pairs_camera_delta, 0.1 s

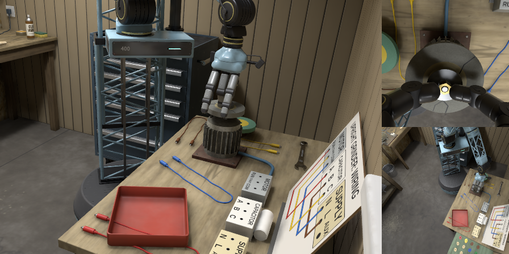R 111 -81 1157, -8 91 40, -38 34 -86, 12, tips 0 -19 157, 30 112 167, 0 16 159, -30 112 166. Base. Camera 575, 7 -91 -40

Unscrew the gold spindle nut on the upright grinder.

position x=+1 y=+1 z=+2 rotation rx=+2.3 ry=-24.2 rz=-10.7 grip=-12 thumb thumb_x=+0 thumb_y=+1 thumb_z=-1 index index_x=+0 index_y=-1 index_z=+0 middle middle_x=+0 middle_y=-6 middle_z=-2 ring ring_x=+0 ring_y=-1 ring_z=+1 | base forward=+0 left=+0 turn_left=+0.0
